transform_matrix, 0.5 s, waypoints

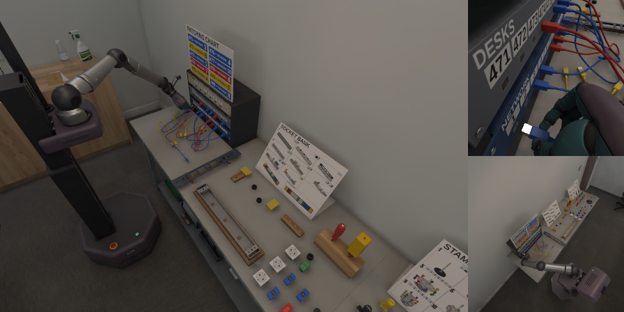R 711 168 850, 53 3 -85, 0 -100 -4, 3, tips 17 34 124, 16 59 125, 7 45 63, -10 43 56, -22 41 51. Base. Camera 134 -1226 1842, 41 58 -70, 83 -55 2
matrix: 0.849 -0.002 0.528 0.711 -0.021 -0.999 0.030 0.168 0.528 -0.036 -0.849 0.850; gripper: 0.003; thumb: 0.017 0.034 0.124; index: 0.016 0.059 0.125; middle: 0.007 0.045 0.063; ring: -0.010 0.043 0.056; little: -0.022 0.041 0.051
base: 0.000 0.000 0.000

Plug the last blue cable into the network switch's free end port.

matrix: 0.846 -0.047 0.531 0.717 -0.046 -0.999 -0.015 0.170 0.531 -0.012 -0.847 0.848; gripper: 0.000; thumb: 0.017 0.040 0.122; index: 0.017 0.054 0.123; middle: 0.007 0.045 0.064; little: -0.021 0.041 0.052
